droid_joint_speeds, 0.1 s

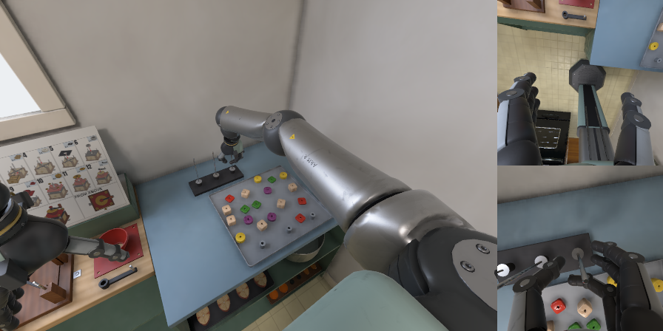R joints 88 17 -130 31 -48 16 -143, 795 -369 108, 34 -15 -93, -16 -98 10, 39, tips 0 -33 145, 23 25 147, 0 24 147, -23 -13 128. L joints 138 34 -112 130 -69 34 -85, 390 133 365, 0 0 -100, 0 -100 0, 126, tips 0 76 145, 23 -74 147, 0 -74 147, -23 -74 147. Torso joints 845. Base. Head -32 42. Camera 128 -44 728, 63 -39 -67, -53 -85 0

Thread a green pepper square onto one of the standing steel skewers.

[0.23, 0.40, 0.16, 0.83, -0.08, -0.43, 0.14, 0.69, 0.000, 0.000, 0.000, 0.000, 0.000, 0.000, 0.000, 0.000, 0.000, 0.000, -0.003, -0.016, 0.00, 0.01, 0.00, 0.00, 0.00, 0.00, -0.01, 0.00, 0.000, 0.000, 0.000, 0.000, 0.000, 0.000, 0.000, 0.000, 0.000, 0.000, 0.000, 0.000, 0.000, 0.000, 0.000, 0.00, 0.00, 0.00]
